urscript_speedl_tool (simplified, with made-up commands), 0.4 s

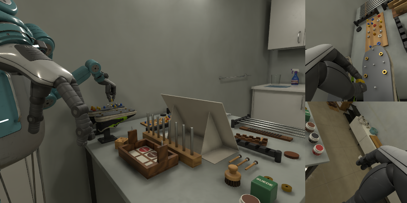R -156 90 265, 0 100 0, 92 0 -38, 96, tips 15 -12 123, 21 106 124, 4 106 125. L -256 167 1024, 0 100 0, -44 0 -90, 1, tips 15 -36 124, 16 -59 125, 6 -45 63. Base. Camera 416, -1 18 98, 100 4 0

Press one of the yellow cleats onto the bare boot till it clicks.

right: speedl(in_tool([0.000, 0.000, 0.000, 0.00, 0.00, 0.00]), a=5)
right: rq_move(0)
right: set_thumb([0.000, 0.000, 0.000])
right: set_index([0.000, 0.000, 0.000])
right: set_middle([0.000, 0.000, 0.000])
left: speedl(in_tool([0.000, 0.000, 0.000, 0.00, 0.00, 0.00]), a=5)
left: rq_move(255)
left: set_thumb([0.000, 0.000, 0.000])
left: set_index([0.000, 0.000, 0.000])
left: set_middle([0.000, 0.000, 0.000])
set_base([0.000, 0.003, 0.000])
